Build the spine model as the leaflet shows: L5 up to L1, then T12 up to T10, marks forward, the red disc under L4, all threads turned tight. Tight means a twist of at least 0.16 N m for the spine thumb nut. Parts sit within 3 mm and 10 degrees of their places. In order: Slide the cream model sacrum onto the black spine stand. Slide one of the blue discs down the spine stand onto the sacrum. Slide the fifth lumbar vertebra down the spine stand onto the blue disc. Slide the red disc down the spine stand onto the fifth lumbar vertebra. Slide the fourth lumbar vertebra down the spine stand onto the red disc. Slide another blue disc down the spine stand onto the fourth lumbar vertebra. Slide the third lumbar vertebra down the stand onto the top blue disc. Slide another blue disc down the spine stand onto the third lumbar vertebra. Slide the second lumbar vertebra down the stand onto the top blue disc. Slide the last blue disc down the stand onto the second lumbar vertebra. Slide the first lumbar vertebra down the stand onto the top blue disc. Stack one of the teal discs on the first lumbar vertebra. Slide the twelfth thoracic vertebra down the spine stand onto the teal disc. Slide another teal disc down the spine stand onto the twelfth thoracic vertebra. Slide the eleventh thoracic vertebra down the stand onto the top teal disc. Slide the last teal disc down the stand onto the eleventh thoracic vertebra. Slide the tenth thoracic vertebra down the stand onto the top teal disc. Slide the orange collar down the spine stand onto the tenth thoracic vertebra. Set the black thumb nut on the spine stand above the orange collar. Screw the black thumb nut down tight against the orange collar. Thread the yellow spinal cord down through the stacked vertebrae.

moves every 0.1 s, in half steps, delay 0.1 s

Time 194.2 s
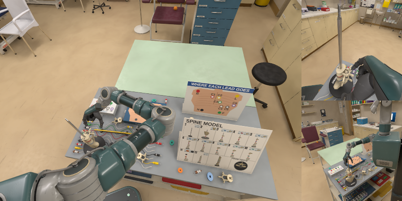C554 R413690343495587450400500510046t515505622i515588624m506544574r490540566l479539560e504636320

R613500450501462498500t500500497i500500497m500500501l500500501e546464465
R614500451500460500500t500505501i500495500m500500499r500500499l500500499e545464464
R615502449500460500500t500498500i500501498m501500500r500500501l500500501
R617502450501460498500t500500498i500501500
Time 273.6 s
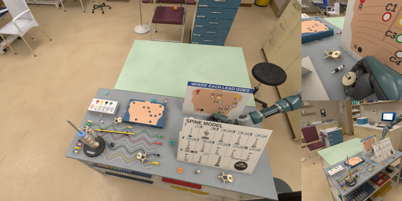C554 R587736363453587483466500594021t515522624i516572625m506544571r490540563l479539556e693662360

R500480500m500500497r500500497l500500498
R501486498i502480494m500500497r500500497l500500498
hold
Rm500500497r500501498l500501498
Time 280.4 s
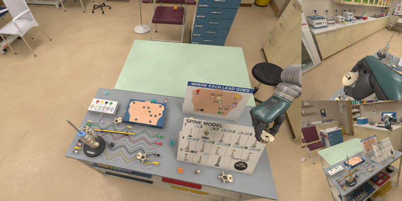C554 R592632301513587452403500475021t515522624i515571625m506545563r490543556l478542550e683615307

B526501500
B530501500
B533501500
B536500500
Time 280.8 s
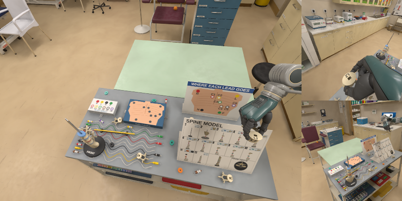C554 R582632302512587452403500475021t515522624i515571625m506545563r490543556l478542550e673615309

B538501500
Rt501521494 B541501500
B544501500
B547501500
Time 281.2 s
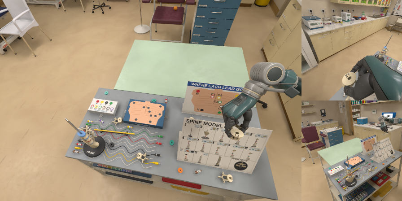C554 R567632305512587452403500475021t515522624i515571625m506545563r490543556l478542550e658615312

B549501500
B551501500
B553501500
B555502500
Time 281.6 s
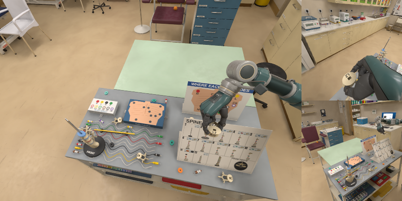C554 R547632309512587452403500475021t515522624i515571625m506545563r490543556l478542550e638615315

B556502500
B558501500
B559501500
B560501500
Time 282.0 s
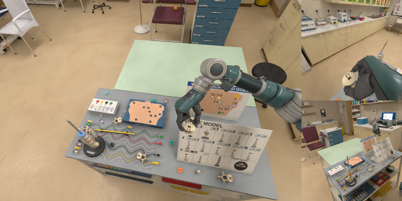C554 R525632312512587452403500475021t515522624i515571625m506545563r490543556l478542550e616615319

B561501500
B561501500
B562501500
B562502500
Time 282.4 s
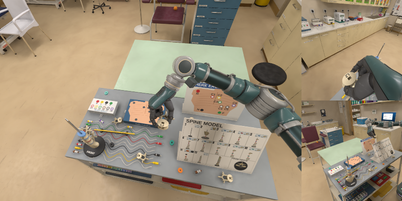C554 R501632317512587452403500475021t515522624i515571625m506545563r490543556l478542550e591615324

B562502499
B561502499
Rt500521495 B560501500
B559501500
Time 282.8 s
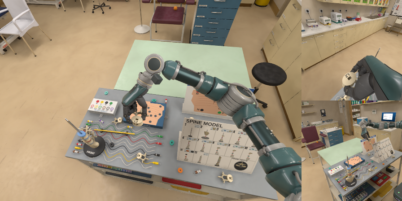C554 R476632322512587452403500475021t515522624i515571625m506545563r490543556l478542550e567615328

B559501500
B558502500
B556502500
B554501500
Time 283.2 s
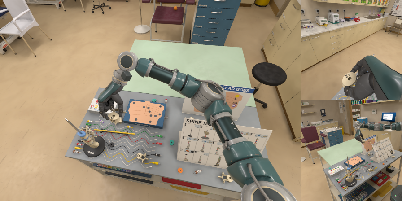C554 R452632326512587452403500475021t514521624i515571625m506545563r490543556l478542550e543615333

B552501500
B551501500
B548501500
B546501500
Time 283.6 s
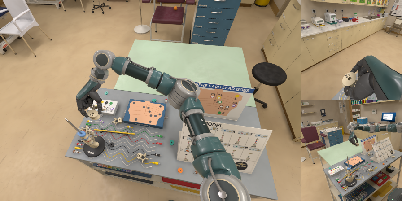C554 R431632330512587452403500475021t514521624i515571625m506545563r490543556l478542550e522615337

B543501500
B541501500
B538501500
B535501500
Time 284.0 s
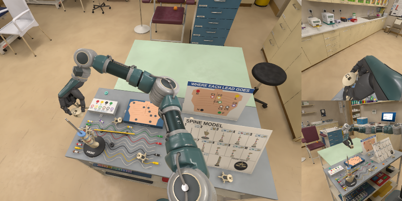C554 R413632333512587452403500475021t514521624i515571625m506545563r490543556l478542550e504615340

B532500500
B528500500
B525501500
B522501500
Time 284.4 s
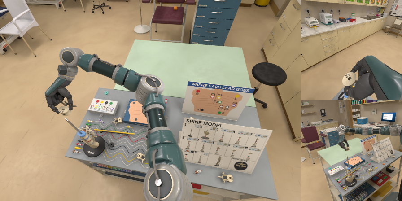C554 R400632336512587452403500475021t514521624i515571625m506545563r490543556l478542550e491615342

B518500500
B514500500
Rt502522495 B511500500
B508501500
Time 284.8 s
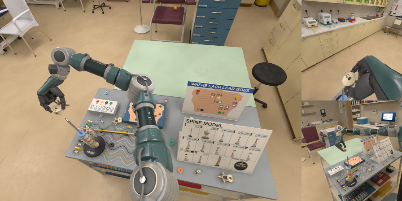C554 R392632337513587452403500475021t514521624i515571625m506545563r490543556l478542550e483615344

hold
hold
hold
hold
